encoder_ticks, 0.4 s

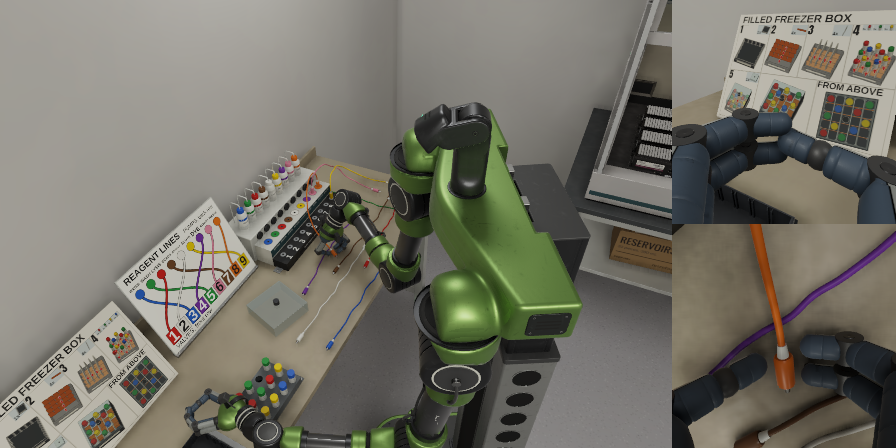R joints 65 8 95 40 -100 90, 333 -588 803, 3 -7 -100, -84 -54 1, 22, tips 0 -20 129, 12 19 131, -12 19 130. L joints -6 2 91 81 -40 6, 689 91 953, 100 -9 -2, -9 -99 -7, 0, tips 0 5 128, 12 -4 131, -12 -4 131. Torso joints 616. Base. Camera 234 731 2121, 4 -75 -67, -100 1 -7
2783,2134,3124,2508,907,3067,22,0,-20,129,12,19,131,-12,19,130,1984,2069,3081,2975,1594,2112,0,0,5,128,12,-4,131,-12,-4,131,616,0,0,2048

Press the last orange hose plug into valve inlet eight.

2783,2134,3125,2508,907,3067,8,0,-12,129,12,11,131,-12,11,130,1984,2069,3081,2975,1594,2111,0,0,6,128,12,-3,130,-12,-3,130,616,0,0,2048
